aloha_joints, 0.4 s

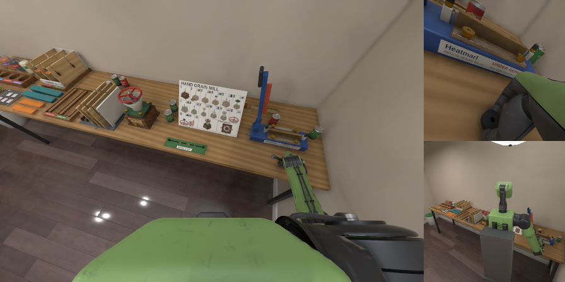R joints 1 26 75 -48 46, 459 -418 15, 0 0 -100, 76 -65 0, 17, tips 15 24 124, 15 69 125, 6 44 70, -10 40 62. Torso joints 922. Base. Head 0 58. Camera 119 0 803, 53 0 -85, 0 -100 0
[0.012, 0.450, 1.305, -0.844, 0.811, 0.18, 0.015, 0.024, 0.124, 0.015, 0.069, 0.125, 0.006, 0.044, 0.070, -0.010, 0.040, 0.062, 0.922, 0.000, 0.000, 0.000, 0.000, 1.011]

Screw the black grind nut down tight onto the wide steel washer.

[0.005, 0.459, 1.341, -0.876, 0.825, 0.02, 0.016, 0.035, 0.122, 0.016, 0.058, 0.123, 0.006, 0.044, 0.066, -0.010, 0.040, 0.058, 0.922, 0.000, 0.000, 0.000, 0.000, 1.011]
